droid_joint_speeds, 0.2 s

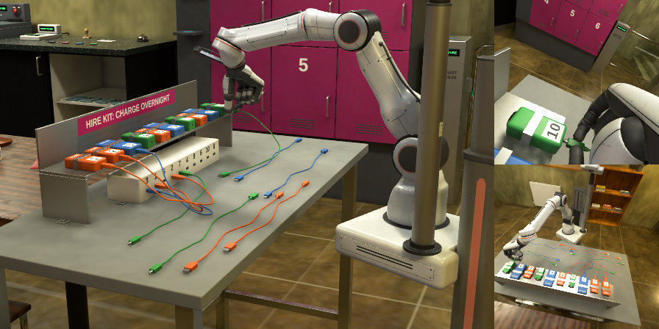R joints -12 26 77 -64 79 79, 757 15 949, 20 3 -98, 31 -95 4, 0, tips 23 52 154, 26 80 157, 9 64 89, -14 62 80, -32 60 72. Torso joints 360. Base. Camera -864 1466 1401, 70 -66 -28, -68 -73 0

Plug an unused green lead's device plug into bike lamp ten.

[0.00, 0.02, -0.02, 0.00, 0.01, 0.00, 1.00, 0.000, 0.000, 0.000, 0.000, 0.000, 0.000, 0.000, 0.000, 0.000, 0.000, 0.000, 0.000, 0.000, 0.000, 0.000, 0.000, 0.000, 0.000, 0.00]
